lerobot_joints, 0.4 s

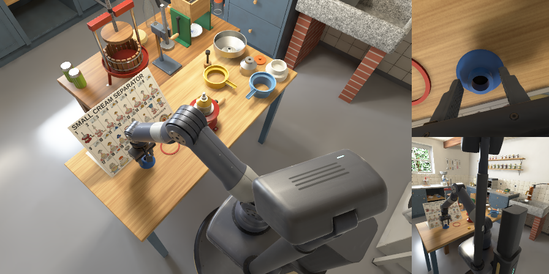R joints -10 55 74 0 51 10, 576 95 33, 0 1 -100, 1 100 1, 54. Torso joints 481. Base. Camera 17 348 1155, 33 -39 -86, -76 -65 1
{"j1.pos": -10.3, "j2.pos": 54.6, "j3.pos": 74.3, "j4.pos": 0.4, "j5.pos": 50.7, "j6.pos": 10.4, "grip.pos": 49, "t1.pos": 480.7, "forward.pos": 0.0, "left.pos": 0.0, "turn_left.pos": 0.0}

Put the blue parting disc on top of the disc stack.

{"j1.pos": -10.2, "j2.pos": 54.6, "j3.pos": 74.2, "j4.pos": 0.3, "j5.pos": 50.8, "j6.pos": 10.4, "grip.pos": 21, "t1.pos": 480.7, "forward.pos": 0.1, "left.pos": -0.2, "turn_left.pos": 0.0}
